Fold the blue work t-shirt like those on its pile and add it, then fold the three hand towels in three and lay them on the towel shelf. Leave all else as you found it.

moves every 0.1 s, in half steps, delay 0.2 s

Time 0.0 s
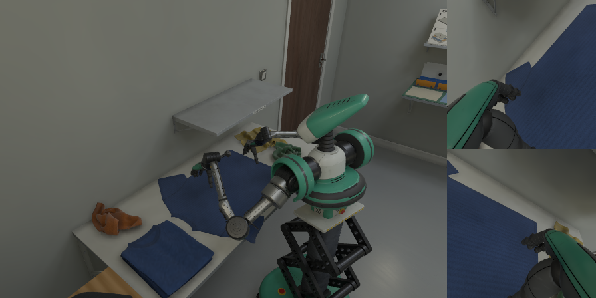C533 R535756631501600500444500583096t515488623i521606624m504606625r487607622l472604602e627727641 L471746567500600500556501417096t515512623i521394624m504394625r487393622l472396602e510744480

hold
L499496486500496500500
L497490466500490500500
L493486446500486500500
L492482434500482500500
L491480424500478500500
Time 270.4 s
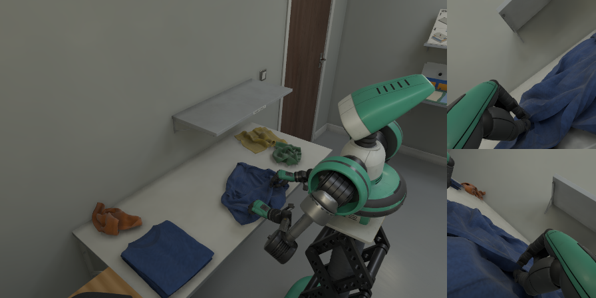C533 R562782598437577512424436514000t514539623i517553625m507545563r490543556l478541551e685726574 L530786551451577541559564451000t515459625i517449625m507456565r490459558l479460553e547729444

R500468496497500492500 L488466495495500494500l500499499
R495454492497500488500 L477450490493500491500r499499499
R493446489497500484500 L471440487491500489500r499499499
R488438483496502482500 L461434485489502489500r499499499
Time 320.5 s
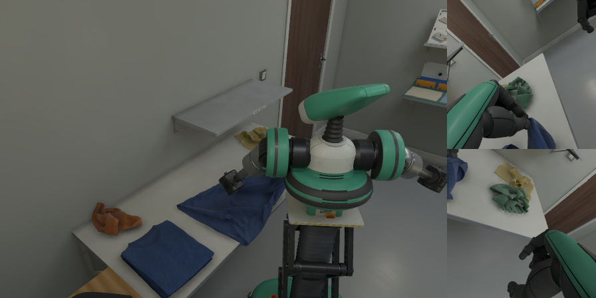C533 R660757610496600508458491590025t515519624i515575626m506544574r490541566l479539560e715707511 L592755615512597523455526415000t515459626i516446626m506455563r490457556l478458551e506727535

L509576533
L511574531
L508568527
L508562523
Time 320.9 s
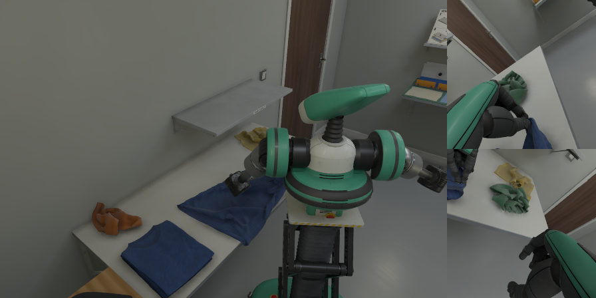C533 R660757610496600508458491590025t515519624i515575626m506544574r490541566l479539560e715707511 L594771623512597523455526415000t515459626i516446626m506455563r490457556l478458551e512730536

L508552517e523504510
L507542511
L503524506
hold
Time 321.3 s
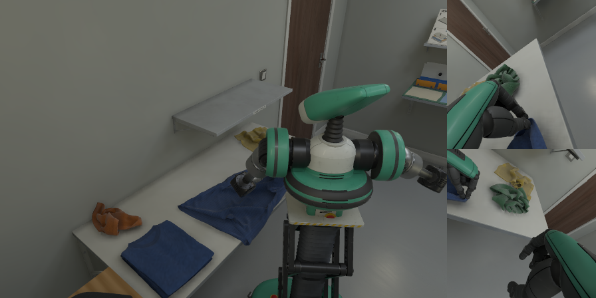C533 R660757610496600508458491590025t515519624i515575626m506544574r490541566l479539560e715707511 L596784628512597523455526415000t515459626i516446626m506455563r490457556l478458551e518732538

hold
hold
hold
hold
Lt502476491i504523490
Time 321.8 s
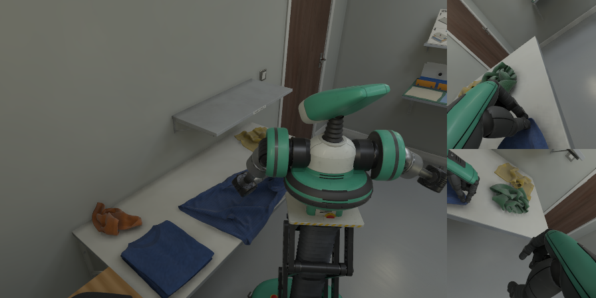C533 R660757610496600508458491590025t515519624i515575626m506544574r490541566l479539560e715707511 L596787629512597523455526415000t515459626i516446626m506455563r490457556l478458551e520732538

Lt501490496i502510496m500501504r500500503l500500501
Lt500510499i499490500m500502508r500501504l501502506
Lt500520499i498481500m500500507r500502508l501502505
Lt500522499i498480499m500500504r500501504l500501503
Lt500514499i499488499m500500502l500500502
Li500497499m500500502r500500502
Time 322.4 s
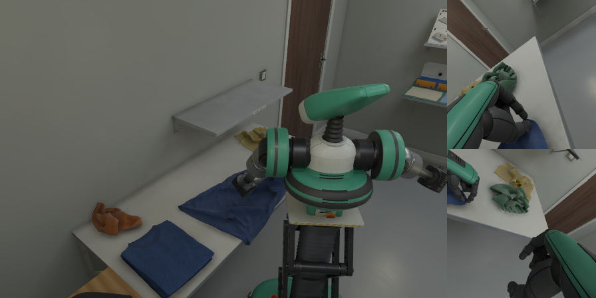C533 R660757610496600508458491590025t515519624i515575626m506544574r490541566l479539560e715707511 L596787629512597523455526415003t515466625i516439626m506457570r490459561l479460556e520732538

Lt500501500m500500502
Lm500500502r500500502l500500502
Lm500500502r500500502
hold
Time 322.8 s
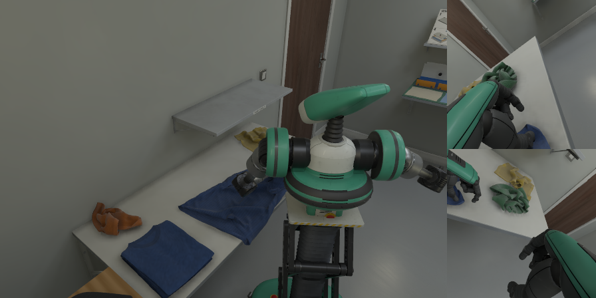C533 R660757610496600508458491590025t515519624i515575626m506544574r490541566l479539560e715707511 L596787629512597523455526415022t515479624i515427625m506457573r490459565l478460558e520732538

Lr500501501
Ll501501501
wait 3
L498478500502500500500
L496456500504500498500
L494444501506500497500
L490446499506500495500
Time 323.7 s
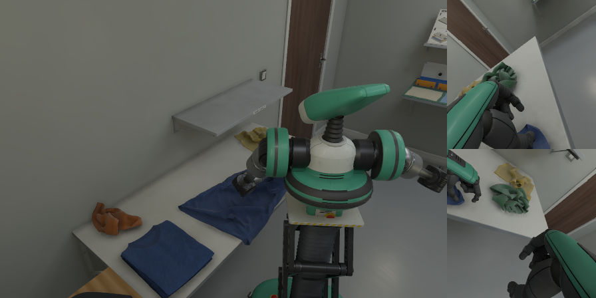C533 R660757610496600508458491590025t515519624i515575626m506544574r490541566l479539560e715707511 L596784629512596524455527415022t515479624i515427625m506456574r490460566l479461560e518732538

L484458499508500495500
L474474502508502495500
L462482503510504495500
L450484504509504493500
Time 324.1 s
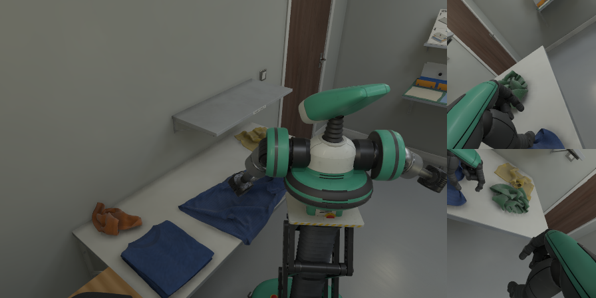C533 R660757610496600508458491590025t515519624i515575626m506544574r490541566l479539560e715707511 L594775629515595528456532416022t515479624i515427625m506456574r490460566l479461560e514731537

L434486504509502493500
L420488505509502493500
L408490506510504495500
L398492509510504495500
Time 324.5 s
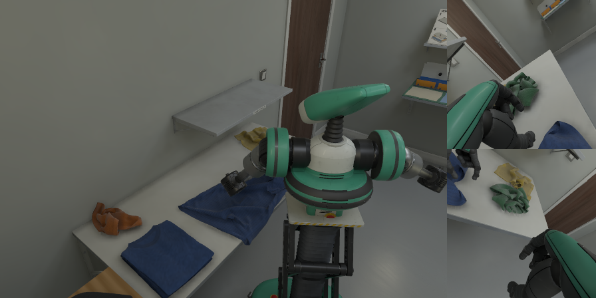C533 R660757610496600508458491590025t515519624i515575626m506544574r490541566l479539560e715707511 L584772630519592534455539420022t515479624i515427625m506456574r490460566l479461560e505727533

L392494508510502495500
L388498508510502495500
L390498508508502495500
L396498507508502495500
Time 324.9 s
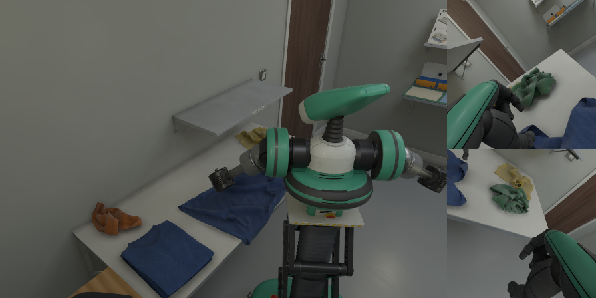C533 R660757610496600508458491590025t515519624i515575626m506544574r490541566l479539560e715707511 L564770632524589540455546424022t515479624i515427625m506456574r490460566l479461560e492718529

L408500508506502495500
L424500507504502498500
L456500504
L484500501
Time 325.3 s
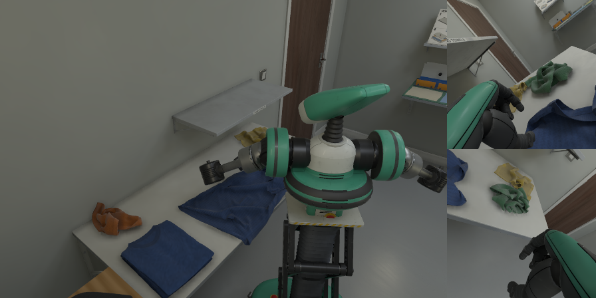C533 R660757610496600508458491590025t515519624i515575626m506544574r490541566l479539560e715707511 L541769634528585545455552427022t515479624i515427625m506456574r490460566l479461560e481704529

hold
L502500500500500500500
R498500500 L502500498
R482502504500496500500
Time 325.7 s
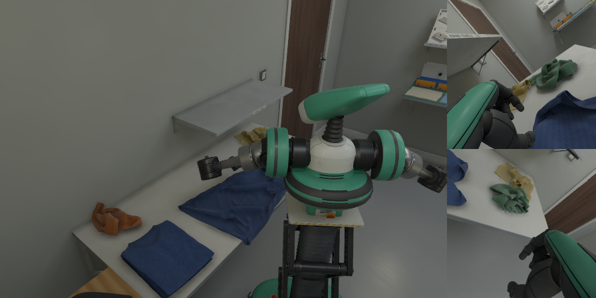C533 R660757610496600508458491590025t515519624i515575626m506544574r490541566l479539560e715707511 L537769634528585545455553428022t515479624i515427625m506456574r490460566l479461560e481702529

R464506507500490500500
R449508509500486500500
R439510511500484500500
R427512513500482500500
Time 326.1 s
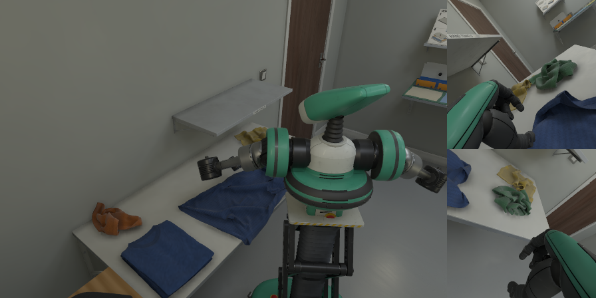C533 R657757611496600508455491589025t515519624i515575626m506544574r490541566l479539560e713709513 L537769634528585545455553428022t515479624i515427625m506456574r490460566l479461560e481702529

R419514513500480500500
R413514516500478500500
R411514516500478500500
R409514516500478500500
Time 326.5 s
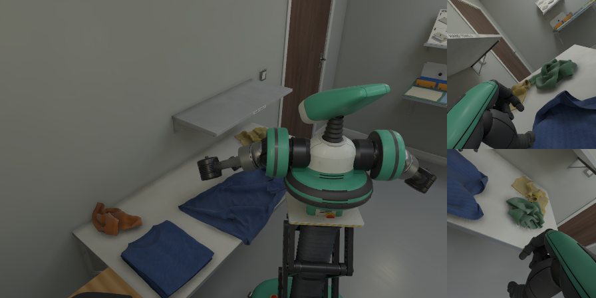C533 R642760613495600507444491582025t515519624i515575626m506544574r490541566l479539560e706715521 L537769634528585545455553428022t515479624i515427625m506456574r490460566l479461560e481702529

R409514516500478502500
R413514516500478502500
R417514515500478500500
R423512513500480500500
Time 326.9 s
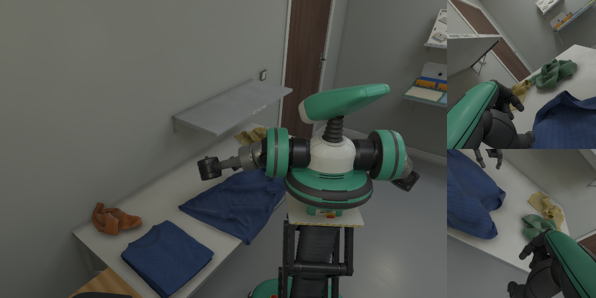C533 R621763617494600506430491571025t515519624i515575626m506544574r490541566l479539560e692721533 L537769634528585545455553428022t515479624i515427625m506456574r490460566l479461560e481702529

R431510510500482500500
R443508509500486500500
R457506508502490502500
R474504504502494502500
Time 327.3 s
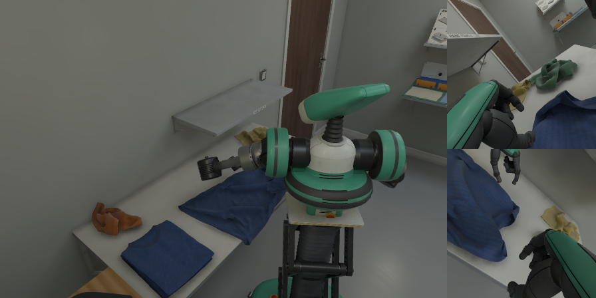C533 R607766620494600505421492561025t515519624i515575626m506544574r490541566l479539560e684722539 L537769634528585545455553428022t515479624i515427625m506456574r490460566l479461560e481703529

hold
hold
hold
hold
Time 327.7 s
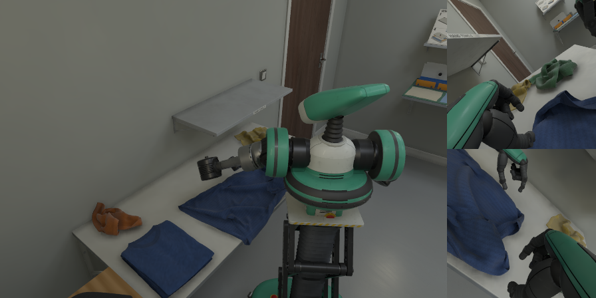C533 R601767621493600505418491557025t515519624i515575626m506544574r490541566l479539560e679723542 L537769634528585545455553428022t515479624i515427625m506456574r490460566l479461560e481702529

hold
R502500500
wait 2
R500498500
hold
Rt500497500i500503500 L502500504t500502500i500499500
R492502505t500494500i500505500 L518502519494500503500
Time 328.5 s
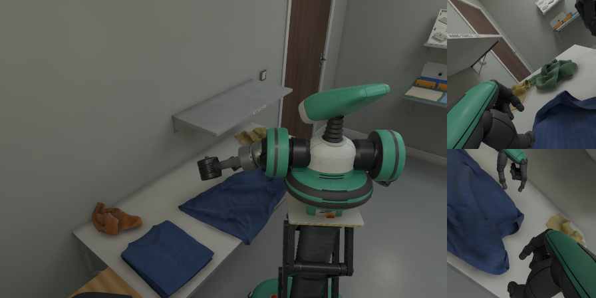C533 R601767621493600505418491557025t515519624i515575626m506544574r490541566l479539560e680723542 L537769634528585545455553428022t515479624i515427625m506456574r490460566l479461560e481702529

R485506509498500498500i500505500 L535502535489498507500
R477516512 L547506552483498512500
R475526512498500496500 L549514556477496514500
R477536512 L545518554475496514500
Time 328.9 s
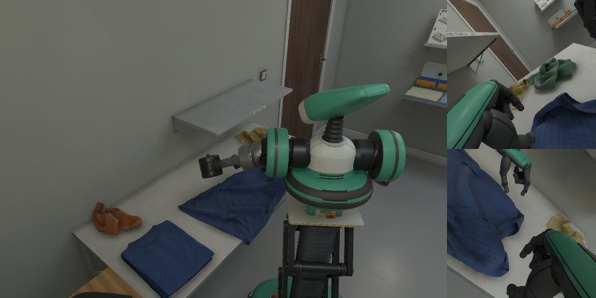C533 R600767622493600505418492557032t515514624i515579626m506544574r490541566l479539560e678723543 L541770638526587542455549426025t515481624i515426625m506456574r490460566l479461560e482702534

R481544510498500498500 L538526545475496514500
R486554505 L523534532483498514500
R490560503500500498500 L514544519491500509500
R494562499 L507552507
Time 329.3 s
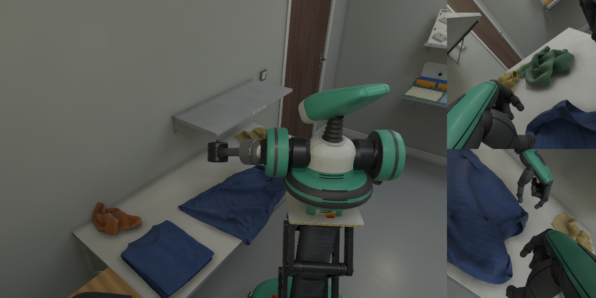C533 R594776624495600503418495557034t515513624i515580626m506544574r490541566l479539560e670724546 L550775649515596525453530417025t515481624i515426625m506456574r490460566l479461560e493694557

R496554498 L504550504498500500500
R500534498 L502534500
hold
hold
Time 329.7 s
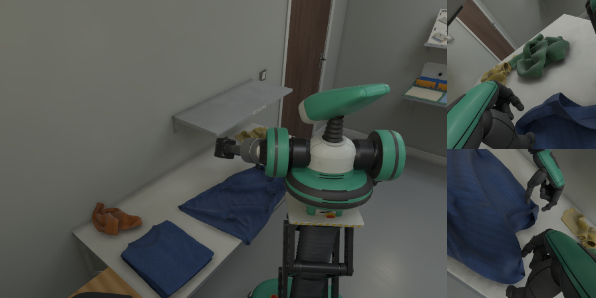C533 R593787625496600502418495557034t515513624i515580626m506544574r490541566l479539560e666725545 L552785651513597522452526416025t515481624i515426625m506456574r490460566l479461560e499697560

hold
R500500500
hold
hold
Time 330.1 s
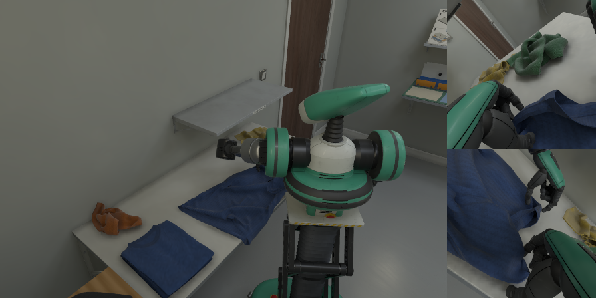C533 R593788625496600503418495557034t515513624i515580626m506544574r490541566l479539560e666725545 L552786651513597522452526416025t515481624i515426625m506456574r490460566l479461560e499698560

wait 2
Rt500502501i500499500 L500498498t500498500
Rt500506500i500495500 L500496500t500495500i500504500
L500494500t500495500
Rt500505500i500495500 L500494500t500495500i500504500
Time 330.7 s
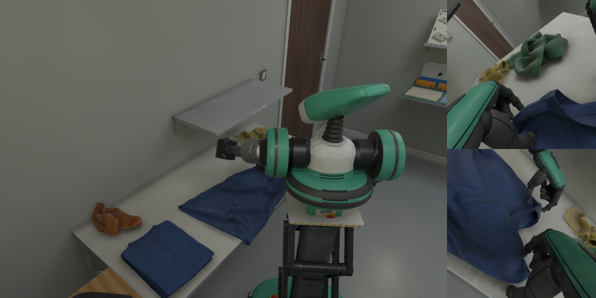C533 R593788625496600503418495557033t515514624i515580626m506544574r490541566l479539560e666725545 L552786651513597522452526416024t515480624i515426625m506456574r490460566l479461560e499698560

Rt500504500i500495500 Lt500496500i500504500
Ri500494500 L500498500t500496500i500504500
Rt500504500i500494500 Lt500496500i500504500
Rt500504500i500494500 Lt500496500i500504500
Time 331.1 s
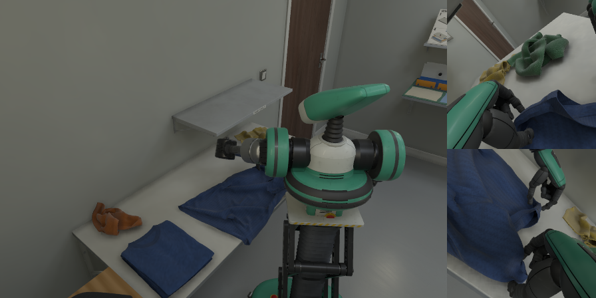C533 R593788625496600503418495557024t515520624i515574626m506544574r490541566l479539560e666725545 L552785651513597522452526416015t515474624i515431625m506456574r490460566l479461560e499697560

Rt500504500i500494500 Lt500496500i500504500
Rt500504500i500494500 Lt500496500i500505500
Rt500504500i500493500 Lt500496500i500505500
Rt500504500i501493500 Lt499496500i500505500
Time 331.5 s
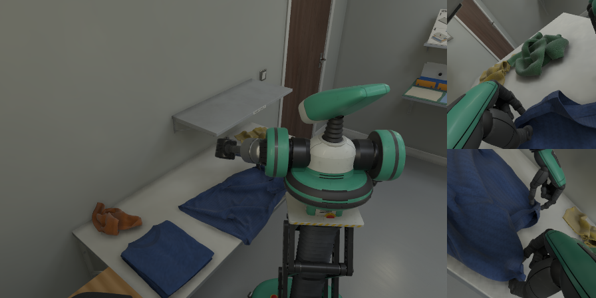C533 R593788625496600503418495557016t515525624i515567626m506544574r490541566l479539560e666725545 L552785651513597522452526416007t515469624i516437625m506456574r490460566l479461560e499697560

Rt500505500i501493500 Lt499496500i500505500
Rt500505500i501492500 Lt500496500i501505500
Rt499505500i500492500 Lt500495500i501505500
Rt500505500i501492499 Lt500495500i501505500
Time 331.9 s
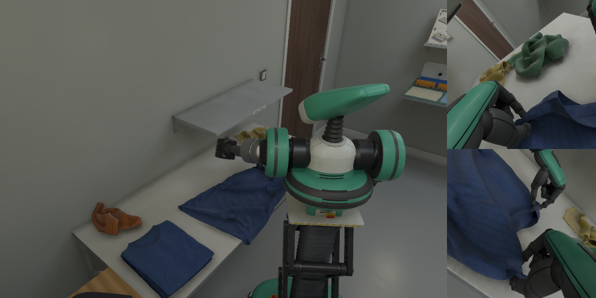C533 R593788625496600503418495557008t516529625i516560626m506544574r490541566l479539560e666725545 L552785651513597522452526416001t515465624i516442626m506456574r490460566l479461560e499697560

Rt499506500i501491498 Lt500495500i500505500
Rt500506500i502491498 Lt500495500i500506499
R502490500500502500500t500507499i501493498 L500490502504496500500t500493499i501507498
R504476500500504500500t500508499 L499476506506490497500t500492499
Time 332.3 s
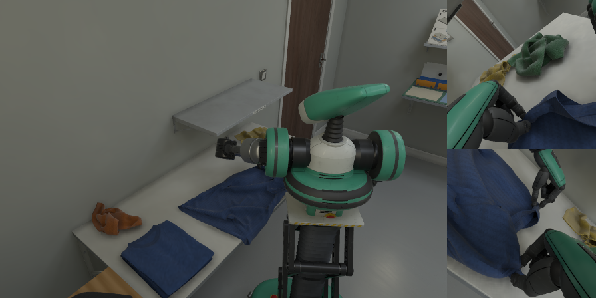C533 R593788625496600503418495557000t515533625i516553626m506544574r490541566l479539560e666725545 L552785651513597522452526416000t515461625i516446626m506456574r490460566l479461560e499697560

R504462498500508500500t500509499 L493466513510484495500t501493498
R506452495500510500500t500510497i501492498m500500499 L490458519514482495500t502486495i503515495m500500498r500499498l500499498
R507450493500512500500t502519493i503483493m500500497r500500497l500500497 L484456522516478495500t502478490i504523490m500500497r500500497l501500497
R509448493500512500500t503526489i505475488l501500497e528494496 L478454526517478492500t502475489i504526489m500500497r500500497l501500497
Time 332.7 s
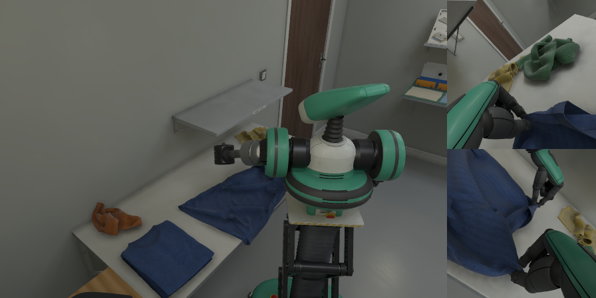C533 R594783624496600503421495561000t515536626i517552626m506544574r490541566l479539560e668725545 L551780653513595528459531414000t515460626i516446626m506456574r490460566l479461560e497702555

R511450489500512500500m500500497r500500497 L472458529519478492500t502475489m500500497r500500497l501500497
R513452483500514500500m500500497r500500497l501501498 L469460533522478494500m500500497r500500497e511540471
R512458477500514500500m500500497l500500498 L465466533522480496500m500500497r500500497l500500498
R510462477500512500500i505476489m500500497r500500497l500500498 L465470533520482496500m500500497r500500497l500500498
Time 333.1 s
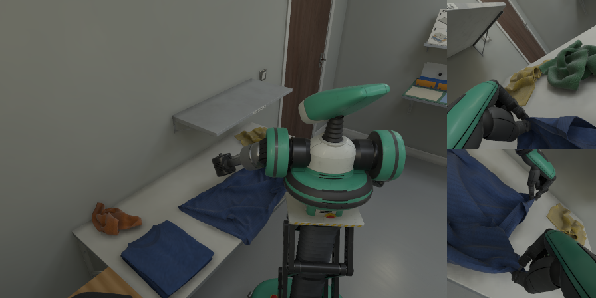C533 R596772622496600504426495567000t515536625i517552626m506544571r490540563l479539557e673724543 L546771659512590542475543414000t515462626i517449626m506456570r490460562l479461556e496710547

R510470477500510500500m500500497r500500497l500500498 L466480529518484496500m500500497l500500498
R508476481500508500500m500500497l500501498 L472484525514486497500m500500497r500499497l500499498
R505486488m500500497r500501497l500501498 L481492516510492499500m500500497l500499498
Rm500500497l500501498 Lm500500497
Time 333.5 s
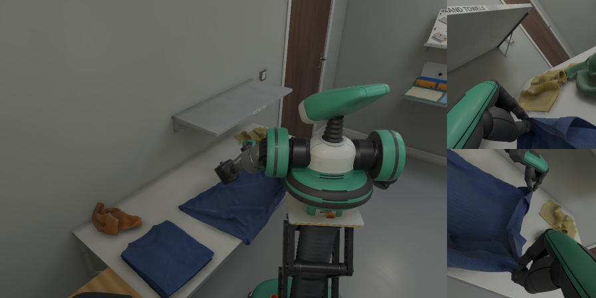C533 R598765617496600504432494573000t515536625i517551626m506544567r490540559l479540554e677725540 L539765666509583554487555418000t515462626i517449626m506456566r490460559l479461553e500718543

Rm500501498 Lm500499498r500499499l500499499
Rm500501498r499501499l500501499
Rl500501499 Lr499499499l500499499
Rr499501499 Lr499499499
Rr500501499
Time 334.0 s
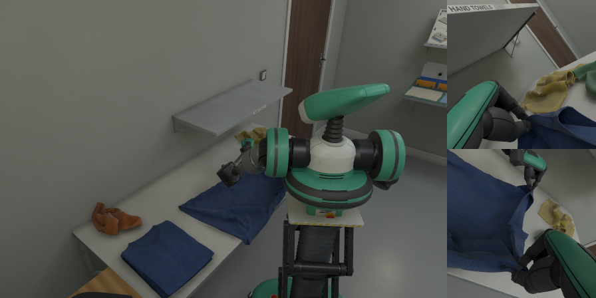C533 R599764616496600504433495574000t515536625i517551626m506545563r490542556l478542551e678726539 L537764667508582557489558419000t515462626i517449626m506455563r490458557l478459551e503721542

L502498498r500498499
Rr500501500
hold
hold
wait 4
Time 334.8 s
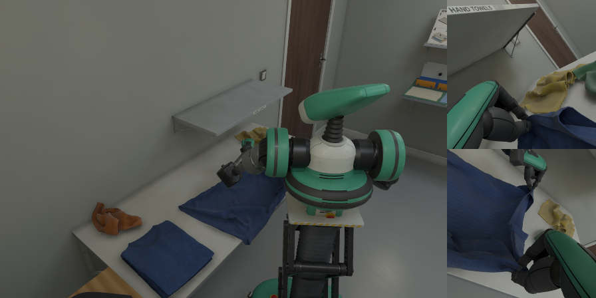C533 R599764616496600504433495574000t515536625i517551626m506545563r490543556l478542551e678725539 L537764667508582557489558419000t515462626i517449626m506455563r490457556l478459551e503721542

hold
R500496500 L498498500
R492484503502502502500 L488486505504496500500
R484470503504502504500 L477470508510494499500
R474456506507502505500 L465458513516492499500
R467450509507502505500 L455450518518490498500
R459446512509502507500 L448448523520486498500
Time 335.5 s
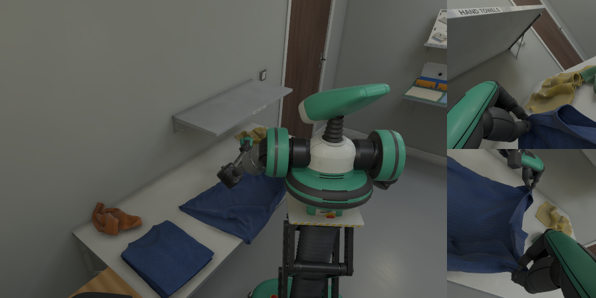C533 R597760617495600506434492574000t515536625i517551626m506545563r490543556l478542551e678725540 L534760668506579561491561421000t515462626i517449626m506455563r490457556l478459551e503721541

R453448516509502507500 L442448527524486500500
R448454521509502509500 L434456530526486500500
R442460523511502509500 L431462534526484500500
R440470527515502513500 L427474537520484500500
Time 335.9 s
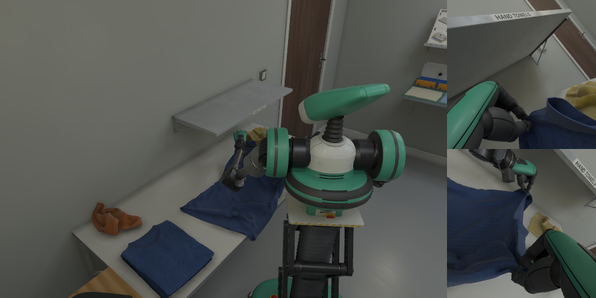C533 R588749620490599512435485575000t515536625i517551626m506545563r490543556l478542551e673725543 L523749674501569573498573431000t515462626i517449626m506455563r490457556l478459551e507726539

R436478530517502515500 L427480539514486501500
R437484532519500514500 L427482541510488501500t502473489
R435488534519500514500 L427484541508488501500
R439492534517500515500 L431488540508488501500
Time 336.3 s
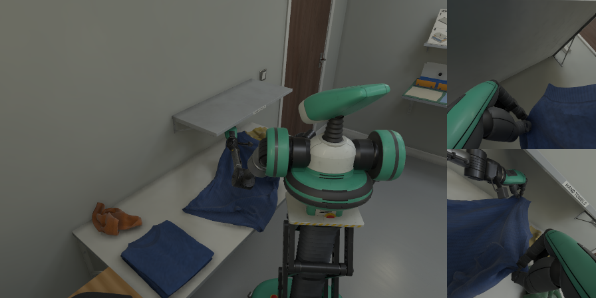C533 R574743626481596522438471573000t515536625i517551626m506545563r490543556l478542551e664724546 L507744682494559581505581441000t516462626i517449626m506455563r490457556l478459551e519729544

R443494533515500515500 L437492538508488501500
R450496529513500511500 L449494533506490501500
R460498524511500509500 L458496526504492502500
R477500512 L477498514502496500500
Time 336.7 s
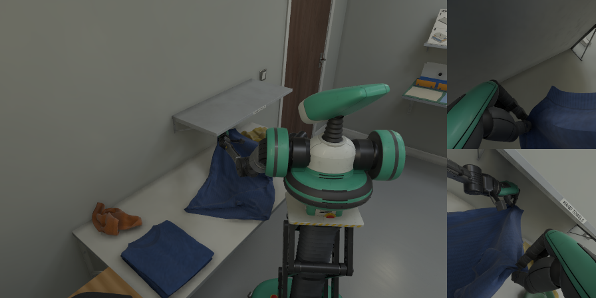C533 R561741634472590532442457569000t515536625i517551626m506545563r490543556l478542551e655724548 L493742690487554583508584446000t516462626i517449626m506455563r490457556l478459551e524721557

R492500505
hold
hold
hold
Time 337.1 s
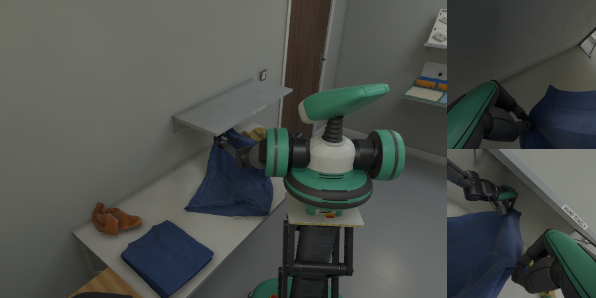C533 R557741636470588536443453567000t515536625i517551626m506545563r490543556l478542551e650723549 L489742693485553583510585448000t516462626i517449626m506455563r490457556l478459551e523712565

hold
hold
hold
hold
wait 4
